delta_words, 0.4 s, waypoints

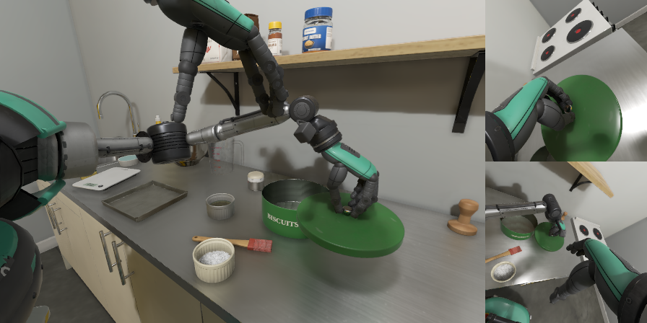R -23 34 307, 0 100 0, 95 0 30, 96, tips 15 -12 123, 21 106 124, 4 106 125, -13 107 122, -28 104 102. L 208 252 421, -1 100 0, -92 -1 40, 13, tips 15 -27 124, 21 -55 126, 4 -54 125, -12 -49 122, -27 -52 109. Camera 1301, -1 32 95, 100 4 0

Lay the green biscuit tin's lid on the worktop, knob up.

R right 0 L right 10 down 70 near 35 cw 8 close 13t501490498i500509496m500504498r500500500l500500500
